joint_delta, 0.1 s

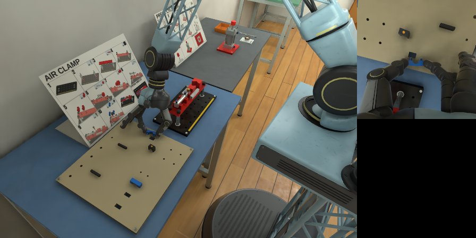R joints -2 43 14 120 27 24 -33, 561 224 886, -12 32 -94, 94 35 0, 36, tips 0 -32 175, 30 107 170, 0 27 178, -30 109 169. Torso joints 585. Camera 109 683 1547, 42 -60 -68, -79 -61 5

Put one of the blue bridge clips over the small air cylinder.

R503498503503502495497485t500506499i500494503m500492498r500494504
